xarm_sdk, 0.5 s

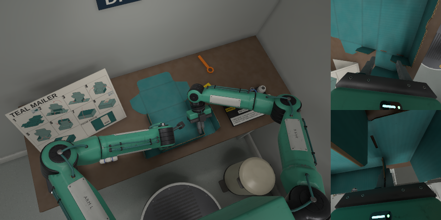R 464 -198 40, -68 1 -73, -1 -100 -1, 2. L 503 23 92, 27 0 -96, -96 0 -27, 63. Base. Camera 270 161 1163, 30 -19 -94, -36 -93 8
right.set_servo_cartesian([464.4, -197.5, 40.0, -179.5, 42.9, -0.3])
right.set_gripper_position(16)
left.set_servo_cartesian([502.7, 22.8, 92.3, -164.5, -0.1, -90.3])
left.set_gripper_position(483)
base.move(0.0, 0.0, 0.0)

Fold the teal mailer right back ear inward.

right.set_servo_cartesian([549.1, -197.3, 48.5, -179.2, 33.1, 0.4])
right.set_gripper_position(325)
left.set_servo_cartesian([503.0, 23.6, 87.8, -164.2, 0.1, -90.2])
left.set_gripper_position(486)
base.move(-0.1, 0.1, 0.0)
